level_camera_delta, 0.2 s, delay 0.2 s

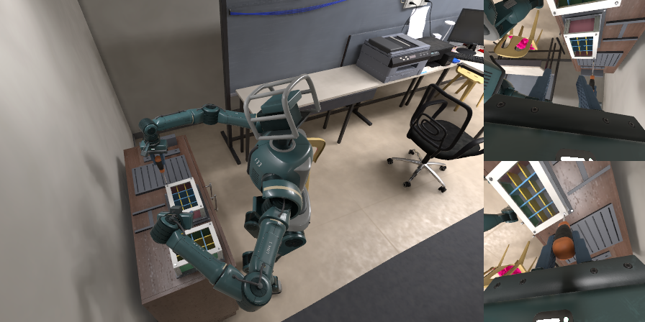R -399 889 849, -1 100 -1, -100 -1 -8, 29. L -218 815 514, 4 71 71, -100 0 5, 46. Base. Camera 1975, 0 72 69, 100 1 0

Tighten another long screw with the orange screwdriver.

R500502499500390501472 L500500500 B500500500
